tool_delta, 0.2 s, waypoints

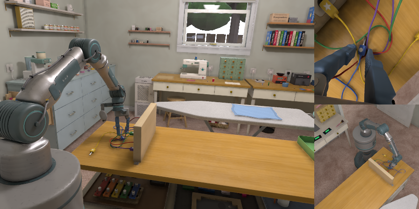R -200 561 1169, 10 95 -29, -95 0 -30, 28. Base. Camera 1382, 1 30 95, 100 -4 0

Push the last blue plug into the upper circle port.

R494500518500499500500 B500500500
